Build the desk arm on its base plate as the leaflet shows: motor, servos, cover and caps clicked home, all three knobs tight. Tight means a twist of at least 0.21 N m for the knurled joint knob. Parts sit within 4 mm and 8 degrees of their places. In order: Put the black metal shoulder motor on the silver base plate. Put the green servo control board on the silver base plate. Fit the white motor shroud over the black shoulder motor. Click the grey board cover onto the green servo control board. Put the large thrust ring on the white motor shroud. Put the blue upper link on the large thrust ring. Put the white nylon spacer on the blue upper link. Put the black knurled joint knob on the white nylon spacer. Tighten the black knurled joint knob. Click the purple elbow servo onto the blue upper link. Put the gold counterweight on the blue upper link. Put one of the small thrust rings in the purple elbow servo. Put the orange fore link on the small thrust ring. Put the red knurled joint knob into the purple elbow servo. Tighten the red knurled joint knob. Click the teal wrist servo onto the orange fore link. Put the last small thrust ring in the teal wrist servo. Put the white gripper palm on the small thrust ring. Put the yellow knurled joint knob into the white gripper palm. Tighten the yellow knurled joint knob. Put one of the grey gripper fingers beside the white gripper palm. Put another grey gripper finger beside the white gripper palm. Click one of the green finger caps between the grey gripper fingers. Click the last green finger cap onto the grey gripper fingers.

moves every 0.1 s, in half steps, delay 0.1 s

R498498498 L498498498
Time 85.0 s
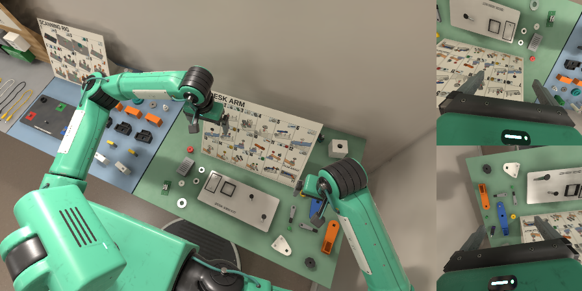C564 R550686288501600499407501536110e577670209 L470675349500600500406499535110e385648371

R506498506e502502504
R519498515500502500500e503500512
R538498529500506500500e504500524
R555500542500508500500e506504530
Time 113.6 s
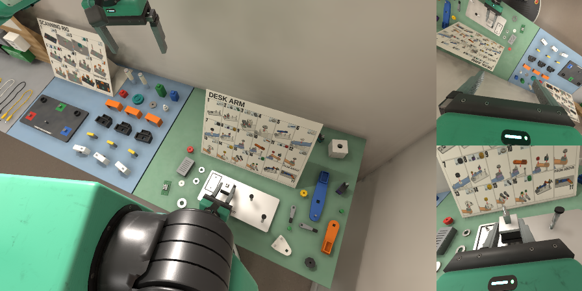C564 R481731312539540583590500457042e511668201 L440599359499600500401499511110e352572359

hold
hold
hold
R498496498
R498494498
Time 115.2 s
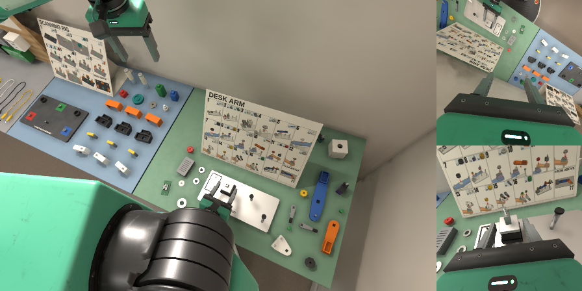C564 R481729312538540583591500459060e513667200 L438608356499600500401499511051e347569359

R502460504500480500515 L479598463
R504448506498472500500 L479600463
R507442508496466500500 L479602463500502498500
R511436511496462500500 L477604464
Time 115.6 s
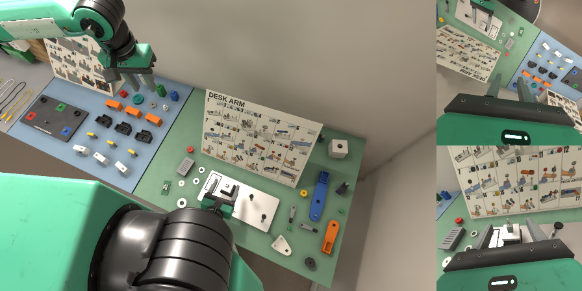C564 R482720314524541588597500474075e527660200 L434629349499600500401499512036e342581359

R517430513494458500500 L477602464
R529424516490454501500 L477602466500502500500
R541422517488452499500 L479602465
R555424518484456497500 L479602465
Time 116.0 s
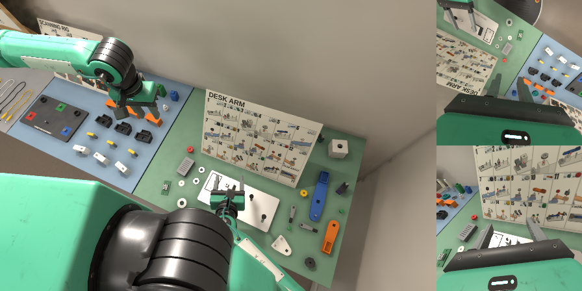C564 R487706317496547588600500505075e554641210 L430651342500600500401500513036e339594359

R567430517480462495500 L479602465
R580438518478470496500 L475602464500502500500
R588446518477476494500 L475602464
R593454515477480492500 L477602466
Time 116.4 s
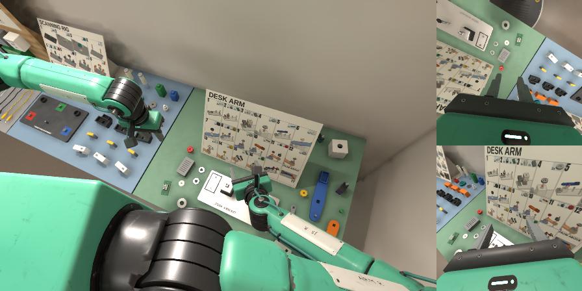C564 R502693321476559577595500530075e576604231 L426673335499600500401499514036e337606356

R599458513477484492500 L477604466
R603466509479486491500 L477602466500502500500
R606472502481488489500 L479600465
R598480497483488491500 L482592469
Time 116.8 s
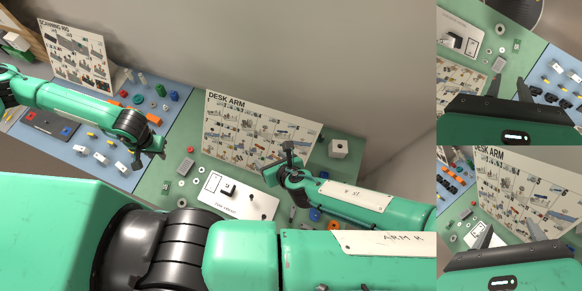C564 R523685324471572563591501541075e578570245 L422695328499600500401499515036e336619352

R588488492487486493500 L484582471
R583496490489484493500 L484576473500502498500
R580504492491480493500e501516456 L484572475
R574510497494476494500e502528472 L484570477
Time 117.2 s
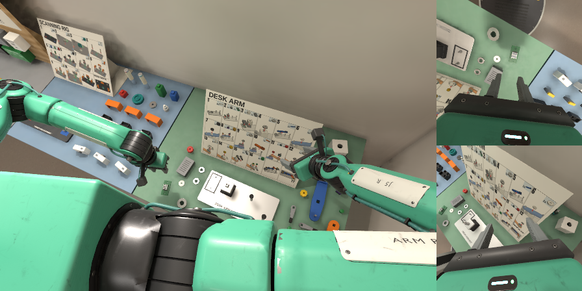C564 R542684322469580552586500551075e577568237 L419712323499600500401499516036e335629348

R574520501496468496500e505540486 L484574479
R585532506496458494500 L484580475
R589542514494450494500 L484576475500502500500
R590552518491446491500 L488560479
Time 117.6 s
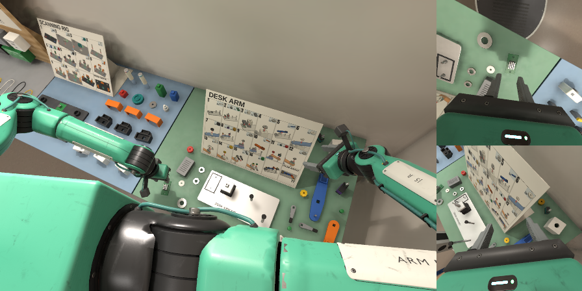C564 R559689323460583540570500571075e578579237 L416729318499600500401499516036e335638343

R586558524491448489500 L491538487
R578562530491450483500 L496516494
R569562537490456479500
R561560544490462475500
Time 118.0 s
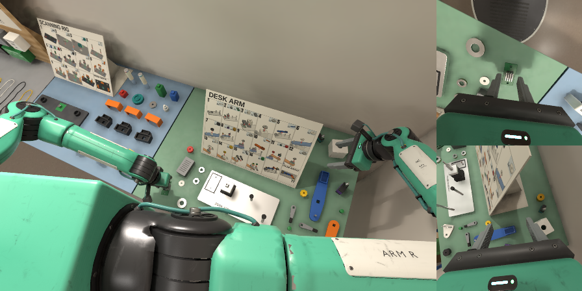C564 R577702329456588518539501592075e577605246 L415736316499600500401499517036e336640341

R549556545492470471500
R539552545494478468500
R531546544494484466500
R527542542496490466500
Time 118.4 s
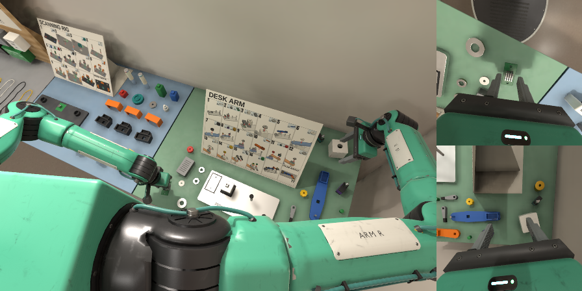C564 R588714338471596505520501598075e572619260 L415736316499600500401499517036e335640341

R523542542496492466500
R519540539496494468500
R513536535498496472500
R508528527498498478500
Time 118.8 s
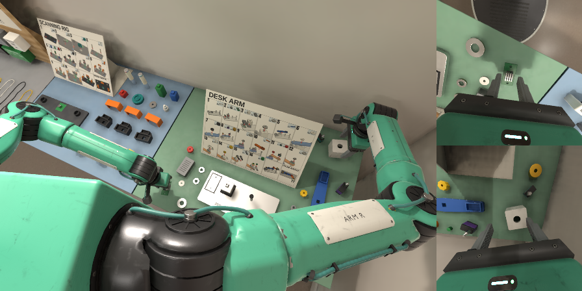C564 R593723347493600499514502599075e568625270 L415736316499600500401499517036e335640341

R503518516499500486500
R501506508
R498500500502500498500
hold
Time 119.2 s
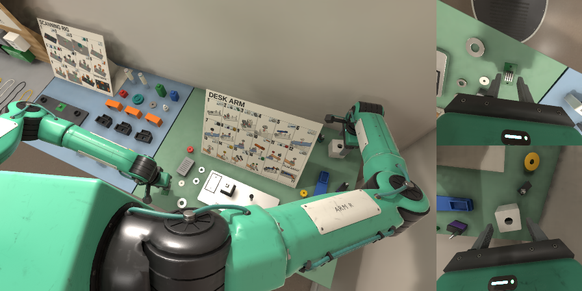C564 R594727350501600499514501599075e566627273 L415736316499600500401499517036e336640341

hold
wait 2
L496498498
hold
hold
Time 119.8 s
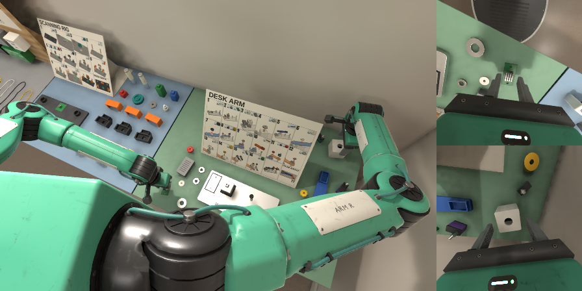C564 R594727350501600499514501599075e566627273 L414736316499600500401499517036e335640341

hold
L498512502502500500500
L500524504
L500526502
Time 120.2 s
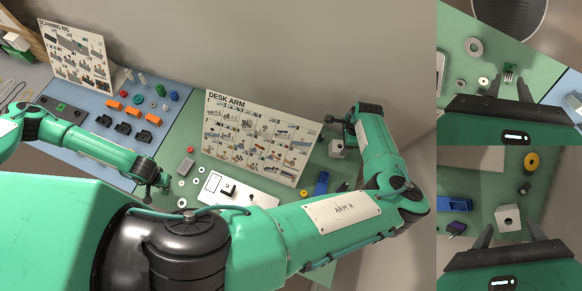C564 R594727350501600499514501599075e566627273 L414738316499600501401499517036e336641341

L500520500
hold
L498502498
hold
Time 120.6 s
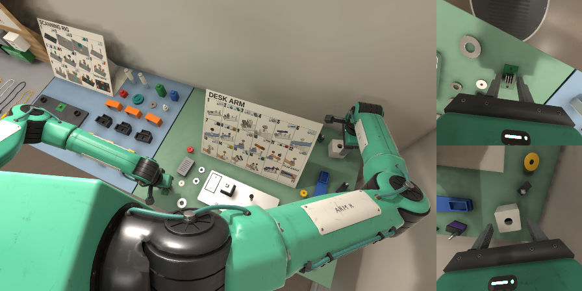C564 R594727350501600499514501599075e566627273 L415741317499600501401499517036e337643340

L498500498500500500464
hold
hold
hold
hold
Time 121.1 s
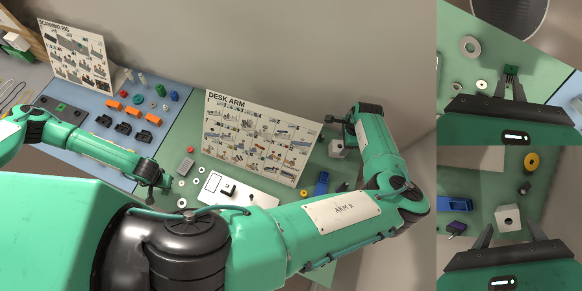C564 R594727350501600499514501599075e566627273 L415741317499600501401499517016e337643340

hold
L500490498
L506478498500502500500
L524466500500504500500
L544462503500506500500
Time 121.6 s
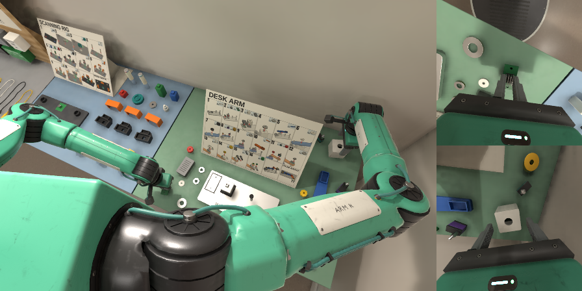C564 R594727350501600499514501599075e566627273 L417738317499600501402499518016e338641341

L566462503500510500500
L583468504500514500500
L593476505500514500500
L599482505500516498500
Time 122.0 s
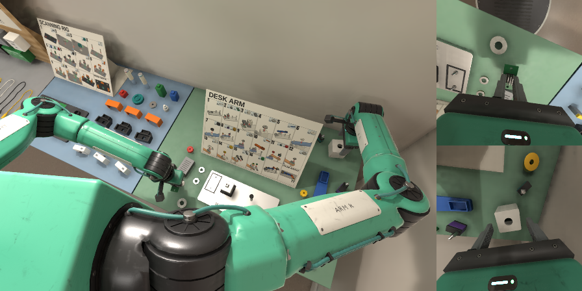C564 R594727350501600499514501599075e566627273 L433731318499600500404499527016e353640344

L600490503502516498500
L598496503502516500500
L594502503500514500500
L585504504500514498500
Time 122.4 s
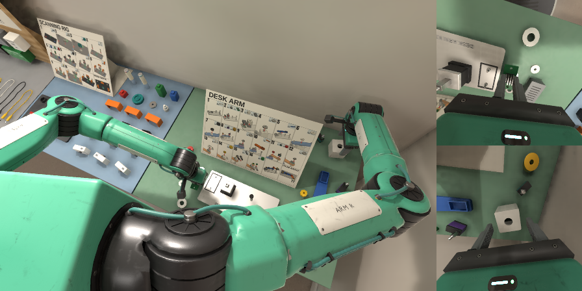C564 R594727350501600499514501599075e566627272 L454731319499600501407498538016e373640342

L564506503502510498500
L546506503502508498500
L522504500
hold
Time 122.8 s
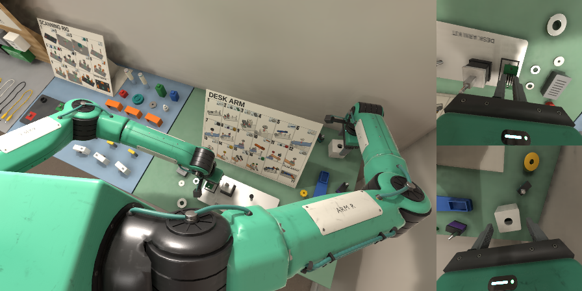C564 R594727350501600499514501599075e566627272 L465732320499600501410499543016e382640339

hold
hold
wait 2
L498500500
L498504500
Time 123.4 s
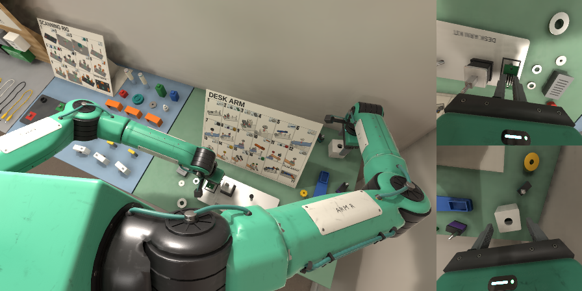C564 R594727350501600499514501599075e566627272 L465732320500600501410499543016e382640339

L498508498
L498508498
L498508498
L498508498
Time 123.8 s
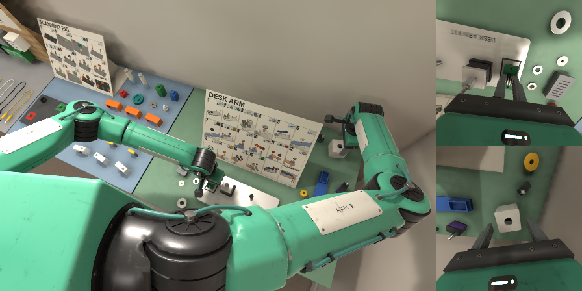C564 R594727350501600499514501599075e566627272 L465734320500600501410499543016e383641338

L498508496
L498510498
L498510498
L498508498
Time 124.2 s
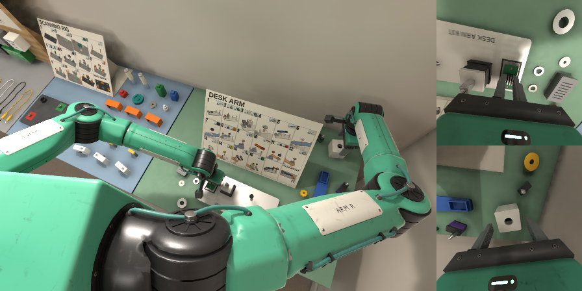C564 R594727350501600499514501599075e566627272 L465736320500600501410499543016e383642337

L498506498
hold
L498500498500500500500
hold
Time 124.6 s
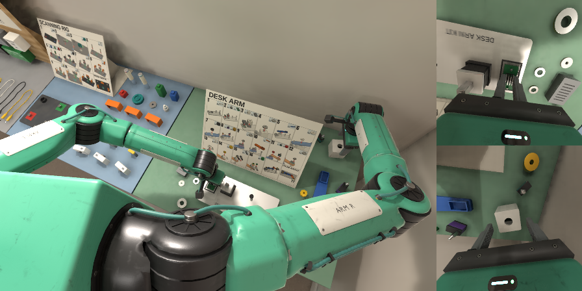C564 R594727350501600499514501599075e566627272 L465737320499600501410499543016e383642337

hold
R498518496 L498500498500500500521
R498538496500502500500 L498498498
R496544496 L496488500
R498534498500500500460 L494472504
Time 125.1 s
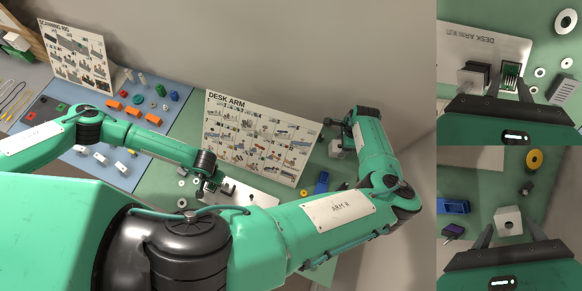C564 R594734350500600499515501599075e563631275 L465737320499600500410499543037e383642337

R498518498500500500460 L489454515502498498500
R498502498500500498460 L482442525
R498500496500500498490 L471434540500498500500
R498500496500500500490 L464430553498496502500
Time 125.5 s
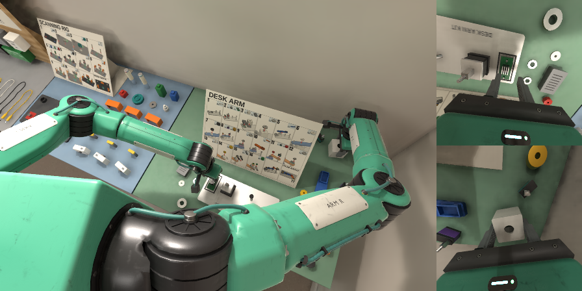C564 R594736350501600499515501599056e562632276 L462725326500600501409500542037e378636343

R498500496500500500490 L458428561
L457428565500496500500
L457430565500496500500
L455430565500496500500
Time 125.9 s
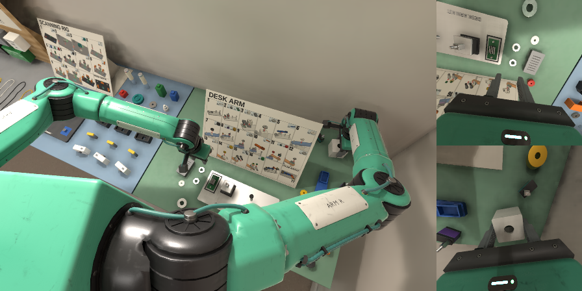C564 R594736350500600499515501599056e562632276 L453711339500600501408500539037e366625351

L455430565500496500500
L455432567500496500500
L455432569500496502500
L453434570500496502500
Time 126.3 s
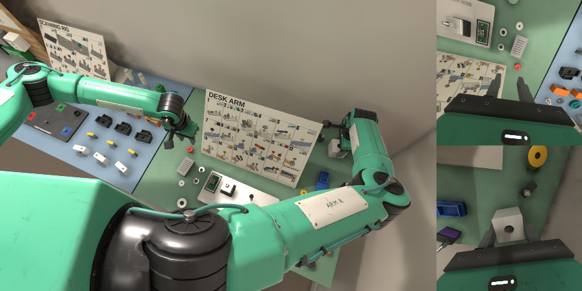C564 R594736350500600499515501599056e562632276 L444696353500600501407500537037e355614356

L453434572500496500500
L453438572500496500500
L453438572500496500500
L451440572500496500500
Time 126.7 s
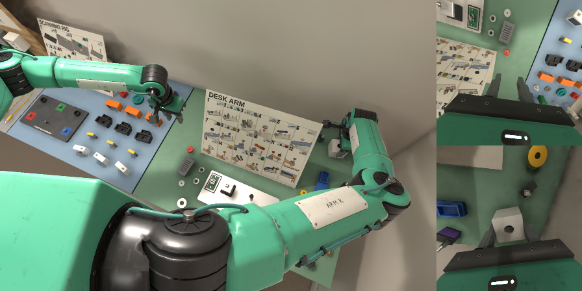C564 R594736350500600499515501599056e562632276 L434683369500600501406500534037e345605358

L451440574500496500500
L451442574500496502500
L453446570500496502500
L458452561500496500500
